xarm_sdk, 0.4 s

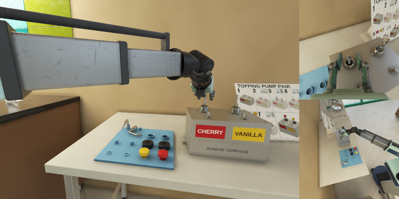R 651 674 1000, 30 78 -55, 93 -36 0, 40. Base. Camera 507 38 1100, -16 97 -19, 99 16 1
arm.set_servo_cartesian([650.6, 674.1, 999.7, 179.8, -56.4, 68.8])
arm.set_gripper_position(352)
base.move(0.0, 0.0, 0.0)

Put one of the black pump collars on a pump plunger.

arm.set_servo_cartesian([602.0, 641.7, 1009.3, 157.9, -48.5, 115.1])
arm.set_gripper_position(652)
base.move(-0.1, 0.0, 0.0)
